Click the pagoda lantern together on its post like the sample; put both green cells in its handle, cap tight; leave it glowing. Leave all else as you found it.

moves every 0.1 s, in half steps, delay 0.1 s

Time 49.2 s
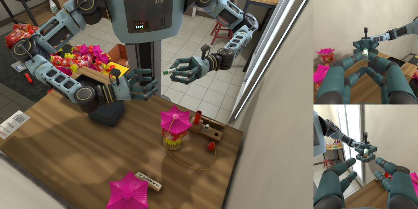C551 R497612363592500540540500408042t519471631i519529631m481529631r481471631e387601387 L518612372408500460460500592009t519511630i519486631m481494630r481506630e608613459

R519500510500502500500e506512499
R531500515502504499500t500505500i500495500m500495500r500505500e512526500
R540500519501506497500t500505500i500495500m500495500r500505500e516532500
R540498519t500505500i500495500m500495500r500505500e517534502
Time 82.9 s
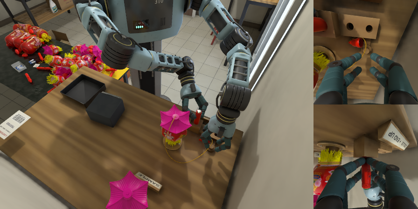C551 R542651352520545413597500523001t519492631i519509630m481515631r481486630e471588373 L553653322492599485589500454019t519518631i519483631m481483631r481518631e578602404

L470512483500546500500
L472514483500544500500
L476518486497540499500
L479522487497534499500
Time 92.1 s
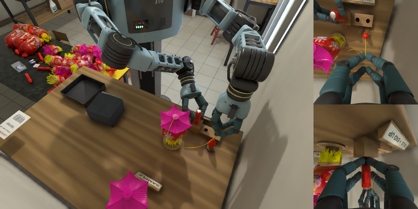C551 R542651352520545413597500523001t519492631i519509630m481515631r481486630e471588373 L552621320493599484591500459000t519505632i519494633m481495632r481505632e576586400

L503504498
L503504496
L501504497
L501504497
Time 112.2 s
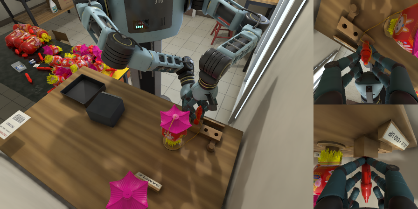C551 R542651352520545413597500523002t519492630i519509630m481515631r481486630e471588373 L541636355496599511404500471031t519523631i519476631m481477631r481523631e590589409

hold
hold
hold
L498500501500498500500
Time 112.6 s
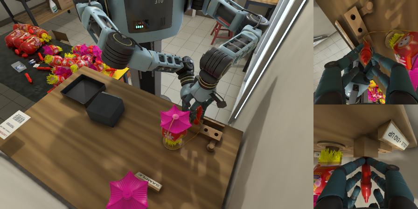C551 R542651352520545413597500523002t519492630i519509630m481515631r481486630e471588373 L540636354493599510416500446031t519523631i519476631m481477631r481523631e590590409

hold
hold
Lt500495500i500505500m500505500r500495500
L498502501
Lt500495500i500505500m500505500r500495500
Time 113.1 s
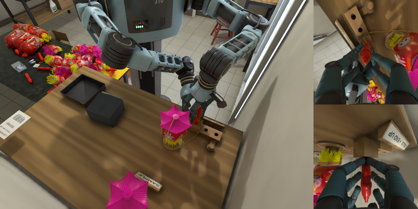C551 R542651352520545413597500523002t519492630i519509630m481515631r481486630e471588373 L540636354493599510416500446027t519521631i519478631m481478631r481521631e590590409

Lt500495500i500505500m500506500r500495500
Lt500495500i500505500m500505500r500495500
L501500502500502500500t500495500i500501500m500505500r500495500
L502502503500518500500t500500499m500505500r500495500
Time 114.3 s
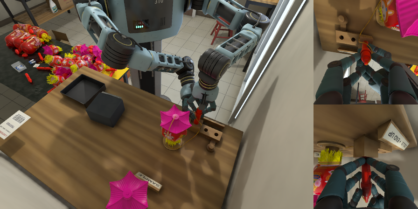C551 R542651352520545413597500523002t519492630i519509630m481515631r481486630e471588373 L545637354505599510413500550021t519519631i519481631m481494633r481507633e590587408

L513502486500648500500t500493498i500510497m500512494r500489495
L509500483500648500500i500511497r500488494
L505500481500646500500t500493498
L502500483500640500500
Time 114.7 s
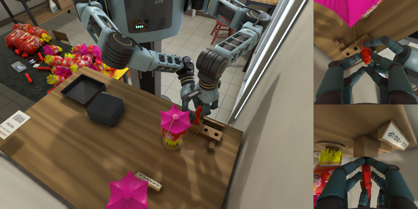C551 R542651352520545413597500523002t519492630i519509630m481515631r481486630e471588373 L547637351511599503475500597018t519518631i519484631m481495633r481506632e590585408

L500500484500626500500
L499500489499590498500
L499500494499552498500
hold
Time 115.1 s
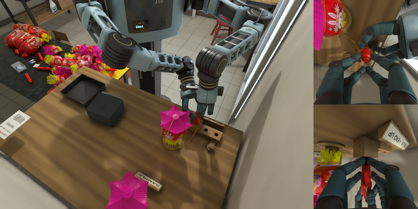C551 R542651352520545413597500523002t519492630i519509630m481515631r481486630e471588373 L547637349511599497529500596017t519517631i519484631m481495632r481506632e591584409

L500502500500508500500
hold
hold
L498500501
hold
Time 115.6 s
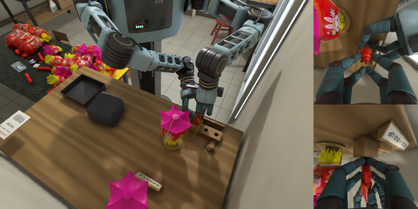C551 R542651352520545413597500523002t519492630i519509630m481515631r481486630e471588374 L547637349511599496533500595017t519517631i519484631m481495632r481506632e591584409

Li500508497m500511495r500490495
Lt500498499i500504498m500502497r500498497
L499498503500496500500t500503500i500497500m500489499r500511499
L500498504500484500500t500506500i500493500m500483499r500517499
L501498506500464500500t500506500i500493501m500484500
L500498512500428500500t500504500i500494500
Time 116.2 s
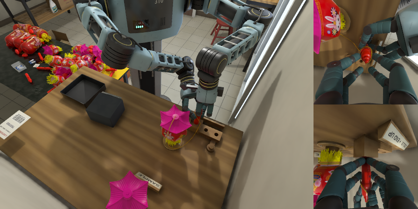C551 R542651352520545413597500523002t519492630i519509630m481515631r481486630e471588373 L547637349511599497526500597028t519522631i519479631m481481632r481519631e591584409

L498498517502396499500t500501500i500498500
L496498518502372499500
L495498519502362499500
L490498519500358500500
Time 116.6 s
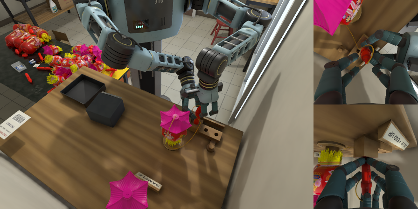C551 R542651352520545413597500523002t519492630i519509630m481515631r481486630e471588373 L547637352511599504467499594031t519524631i519476631m481477632r481523631e590586408

L487500518500358500500
L484500516500358500500
L482500512502360499500
L482498508502372499500
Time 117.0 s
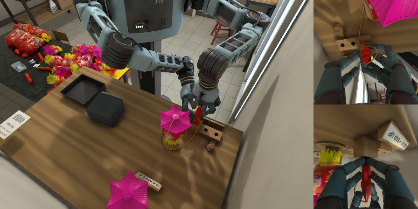C551 R542651352520545413597500523002t519492630i519509630m481515631r481486630e471588373 L545637354504599510411499545031t519524631i519476631m481477632r481523631e590587408

L485500506502392499500
L489500504500428500500
hold
hold
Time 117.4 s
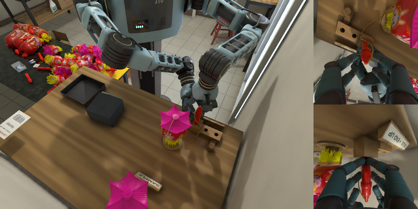C551 R542651352520545413597500523002t519492630i519509630m481515631r481486630e471588373 L543637355499599512400499500031t519524631i519476631m481476632r481523631e590589408

L498498501
Lm500500499
hold
L499500503t500495500i500505500m500506500r500495500
L500502504497500499500m500505500
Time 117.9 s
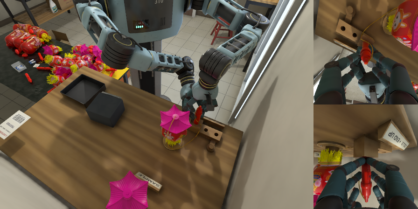C551 R542651352520545413597500523002t519492630i519509630m481515631r481486630e471588373 L543637355499599512400499498029t519523631i519477631m481477631r481523631e590589409

L500504504t500495500i500505500r500495500
Lt500495500i500505500m500505500r500495500
L499502503t500495500i500505500m500505500r500495500
Lt500501500i500505500m500505500r500495500
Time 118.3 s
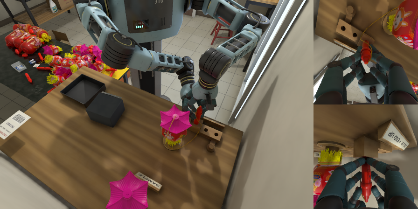C551 R542651352520545413597500523002t519492630i519509630m481515631r481486630e471588373 L543637355499599511400499498020t519518631i519482631m481483631r481517631e591589409

L499502503500502500500t500501500i500500499m500505500r500495500
L501502502500508500500i500500499m500505500r500495500
L501502502500522500500m500505500r500495500
L504500500499546498500m500505500r500495500
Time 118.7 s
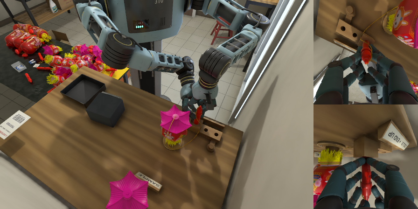C551 R542651352520545413597500523002t519492630i519509630m481515631r481486630e471588373 L543637355499599510400499502020t519519631i519482631m481489631r481511631e591589409

L508500498499574498500m500505500r500495500
L511500496499598498500m500505500r500495500
L515500494501616497500i500499500m500505500r500495500
L514500492501626497500m500506500r500494500
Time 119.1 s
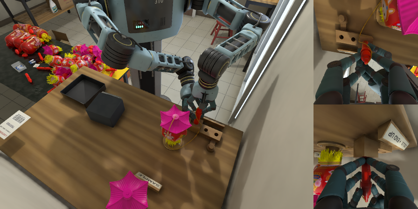C551 R542651352520545413597500523002t519492630i519509630m481515631r481486630e471588373 L545637355505600509411500546021t519519631i519482631m481493632r481507632e591588409

L512500489501630497500m500504499r500496499
L508500486499628498500t500493498i500509498m500510495r500490495
L507500484499624498500
L504500486499614498500m500510495r500489495
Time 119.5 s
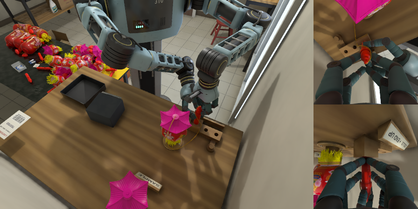C551 R542651352520545413597500523002t519492630i519509630m481515631r481486630e471588373 L547637353510599503460501592018t519517631i519483631m481494632r481506632e591586409

L502500487501598497500t500494498m500510495
L501500493501566497500i500508497
hold
L500500500500516500500
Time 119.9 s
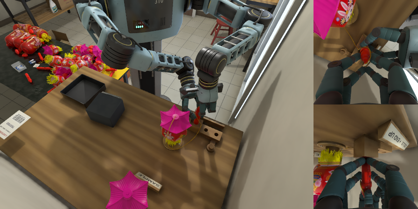C551 R542651352520545413597500523002t519492630i519509630m481515631r481486630e471588373 L547637351512599498501502600017t519516631i519483631m481494632r481506632e591585409

L498500501
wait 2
L498498501t500497499i500506499m500507497r500493497
L498496501500498500500t500499500i500501500m500502500r500498500
L499496503500490500500t500502500i500498500m500498500r500502500
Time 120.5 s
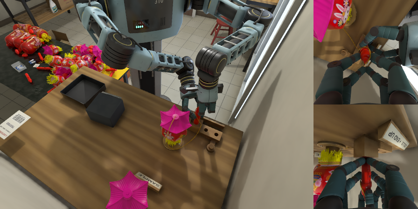C551 R542651352520545413597500523002t519492630i519509630m481515631r481486630e471588373 L547637351511599498503502600018t519516631i519482631m481494632r481506632e592585409

L497496504500476500500t500504500i500497500m500496500r500504500
L498498508500450500500t500507500i500494500m500492499r500508499
L495498512500424500500t500508500i500491500m500484499r500517499
L494500515501404502500t500503500i500495500r500514499
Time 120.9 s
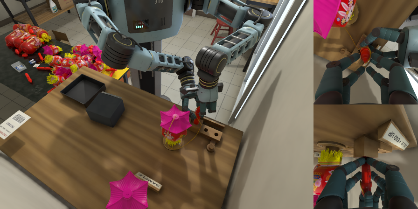C551 R542651352520545413597500523002t519492630i519509630m481515631r481486630e471588373 L547637351511599500488502599028t519522631i519478631m481488632r481511632e591585409

L493500516501396502500i500501500
L492500514501398502500i500503500
L492500514501406502500i500502500m500499500
L493500508500434500500
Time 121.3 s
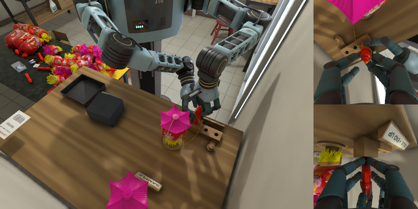C551 R542651352520545413597500523002t519492630i519509630m481515631r481486630e471588373 L546637354509599506439501579031t519523631i519476631m481476631r481522631e591587409

L496498505500462500500
hold
hold
hold
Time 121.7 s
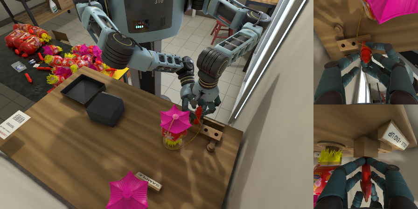C551 R542651352520545413597500523002t519492630i519509630m481515631r481486630e471588373 L546637354507599508423501563031t519523631i519476631m481476631r481523631e591587409

L499500503
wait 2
L498502501t499495500i500505500m500505500r500495500
L498506501
L498508501t500495500i500505500m500505500r500495500
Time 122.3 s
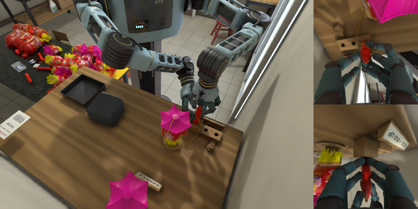C551 R542651352520545413597500523002t519492630i519509630m481515631r481486630e471588373 L546637354507599508422501563024t518520631i519479631m481480631r481520631e591587409

L498510501t500495500i500505500m500506500r500495500
L500510500t500495500i500501500m500505500r500495500
Lt500501500i500499500m500505500r500495500
L500508500t500501500m500505500r500495500
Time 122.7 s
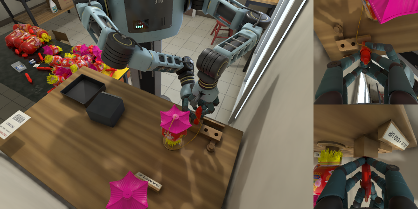C551 R542651352520545413597500523002t519492630i519509630m481515631r481486630e471588373 L546638354507599507422501563022t518518631i519480631m481485631r481515631e591587409

Li500501500m500505500r500495500
Lm500505500r500495500
Lm500505500r500495500
Lm500506500r500495500
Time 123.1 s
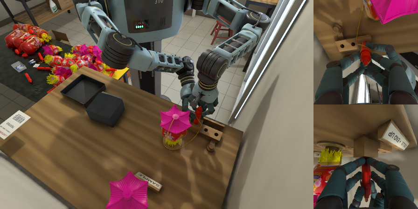C551 R542651352520545413597500523002t519492630i519509630m481515631r481486630e471588373 L546639354507599508422501563024t518520631i519479632m481491631r481509631e591588409

Lm500506500r500495500
Lm500506500r500495500
Lm500501499r500494499
L498502501500506500500m500503498r500495499
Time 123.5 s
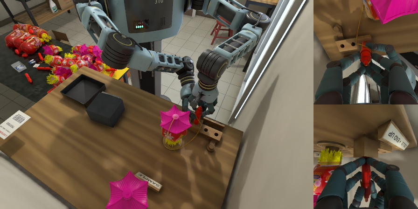C551 R542651352520545413597500523002t519492630i519509630m481515631r481486630e471588373 L546638354507599508423501563024t518520632i519479632m481493633r481506632e591588409

L500502500500514500500t500493498i500511497m500512495r500490495
L502502499500528500500t500492497i500512496m500514494r500489494
L503500496500538500500t500491497i500513496m500515494r500488494
L504500495500548500500t500491497i500514495m500515493r500487493
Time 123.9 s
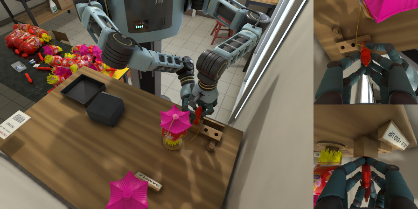C551 R542651352520545413597500523002t519492630i519509630m481515631r481486630e471588374 L546639354508599507430501572022t519518631i519480631m481495632r481506632e591587409

L504500495499554498500t500491497i500515495m500515492r500485492
L505500493499556498500t500490497i500517494m500515492r500482491
L505502493499558498500t500490496i500518493m500515491r500479490
L505502493500558500500t500489496i500520492m500516491r500478489
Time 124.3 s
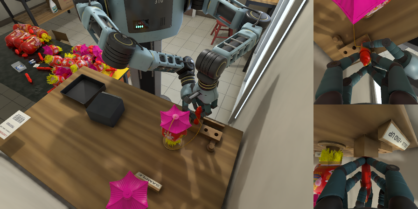C551 R542651352519545413598501522002t519492630i519510630m481515631r481486630e471588374 L547639353510599505453501588021t519517631i519480632m481497631r481508632e591587409

L502502492500556500500t499488496i500521492m500518490r500478489
L501500493500554500500t499487495i500522491m500519489r500478488
L499500494499552498500t499486495i500523491m500520488r500476487
L497500495499550498500t500486494i500523490m500521487r500475486
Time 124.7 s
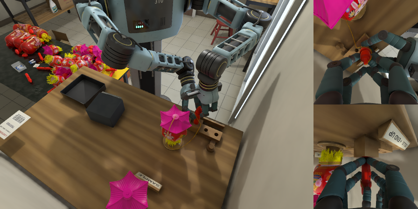C551 R542651352520545413598500522002t519492630i519510630m481515631r481486630e470588373 L548639352511599501479501598019t519517630i519481631m481497631r481507632e591586409

L497500495500548500500t500485494i500524489m500522486r500474485
L495500496500546500500i500525488m500524485r500473484
L495500496500544500500t499484493i500526487m500525484r500472483
L494500497500532500500i500527487m500526483r500471482
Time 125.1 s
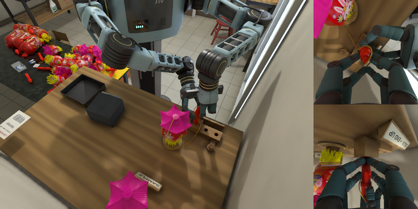C551 R542651352520545413598500522002t519492630i519510631m481515631r481486630e470588373 L548639350512599498503501600018t520516630i519482631m481497631r481507632e592585409

Lt499483493i500528486m500527482r500470481
Lt499482492i500530485m500528481r500469480
L492498502500506500500i500531484m500529480r500468479
Lt499481491i500532483m500529479r500468478
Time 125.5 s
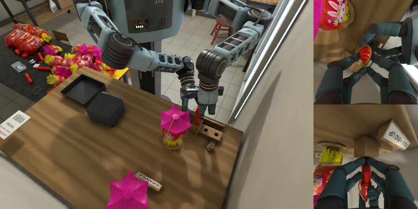C551 R542651352520545413598500522001t519492630i519510631m481515631r481486630e470588373 L548639350512599497511501599018t519516630i519482631m481497631r481507632e592585409

Lt499480491m500530478r500467477
Lt499484494i500526488m500524485r500473484
Lt500495498i500509497m500509496r500490496
Lt500501500i500499500m500499500r500501500
Lt500503500i500497500m500497500r500503500
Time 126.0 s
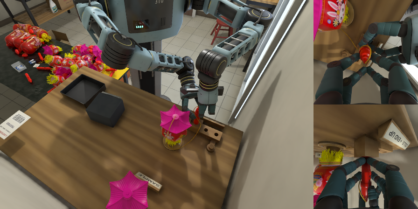C551 R542651352520545413598500522002t519492630i519510631m481515631r481486630e470588373 L548639350512599497511502599021t520517630i519480631m481496631r481508632e592585409

Lt500505500i500496500m500495500r500505499
Lt500511501i500491500m500481500r500516499
Lt499510501r500515499
Lt499504501i500498500
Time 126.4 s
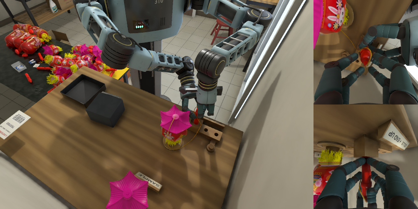C551 R542651352520545413597500523001t519492630i519510630m481515631r481486630e471588373 L547639350512599497512501599038t519527631i519473631m481482632r481520632e591585409

Lt499497500i500503500
hold
hold
L499496503500496500500
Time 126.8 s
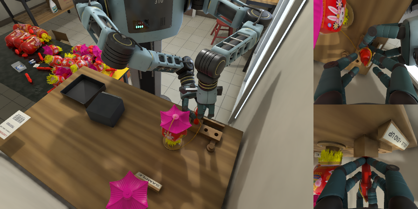C551 R542651352520545413597500523001t519492630i519510630m481515631r481486630e471588373 L547639350512599497512501599034t518525631i519475631m481476631r481525631e591585409

L499494503500488500500
L498492505500470500500
L498490508501448502500
L498490513501426502500r500499500
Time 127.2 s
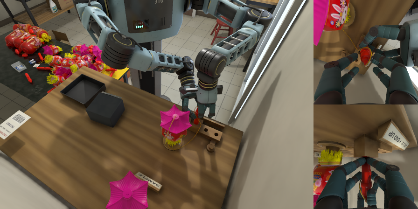C551 R542651352520545413597500523001t519492630i519510630m481515631r481486630e471588373 L547638351512599499500501600033t518524631i519475631m481476631r481525631e591585409

L496492514501412502500
L496494514500410500500
L493496513500418500500
L494498510500442500500
